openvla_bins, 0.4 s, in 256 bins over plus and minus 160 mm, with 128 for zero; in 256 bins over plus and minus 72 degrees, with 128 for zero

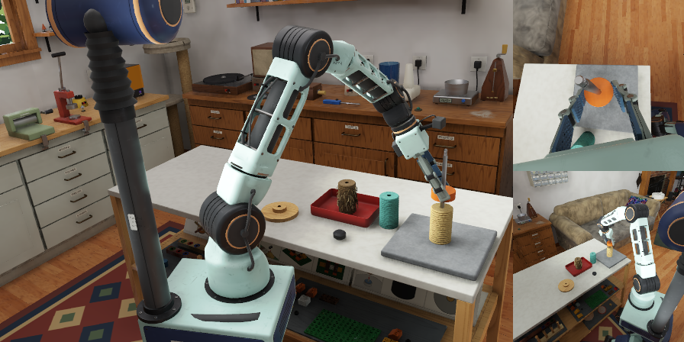R 479 43 1210, 55 82 17, -32 39 -86, 58. Base. Camera 726, -9 -92 -38

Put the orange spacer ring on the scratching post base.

129 148 136 128 128 128 90 128 128 128
